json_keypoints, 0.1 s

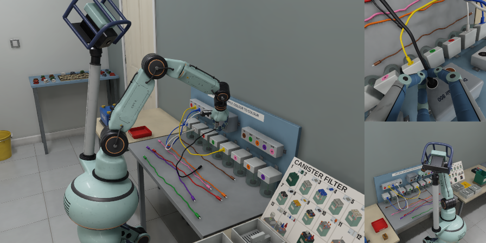R 519 -24 232, 22 36 -91, 76 52 39, 0, tips 0 -1 146, 9 7 144, -8 -4 146. Base. Camera -397 -1257 871, 46 81 -37, 87 -49 0
{"arm": {"points": [493.0, -67.1, 340.9, 511.6, -29.3, 228.1, 526.7, -18.8, 235.9], "thumb": [0.0, -0.7, 146.1], "index": [8.8, 7.1, 144.0], "middle": [-8.1, -4.1, 146.4]}, "base": [0.0, 0.0, 0.000]}

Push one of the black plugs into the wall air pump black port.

{"arm": {"points": [500.3, -67.4, 341.5, 497.3, -46.2, 216.4, 559.4, -2.7, 249.7], "thumb": [0.0, 38.0, 108.3], "index": [-30.9, -17.9, 96.3], "middle": [38.8, -22.0, 87.5]}, "base": [0.1, -0.1, 0.000]}
